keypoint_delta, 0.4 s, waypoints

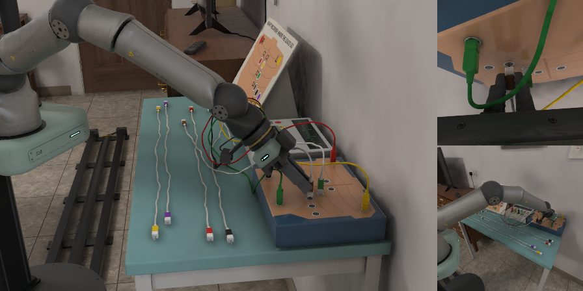R 158 486 929, 67 73 -15, 22 0 98, 11. Base. Camera 567, -1 39 92, 100 3 0

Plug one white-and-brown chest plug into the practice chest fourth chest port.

R500515500502500511497500489 B500500500
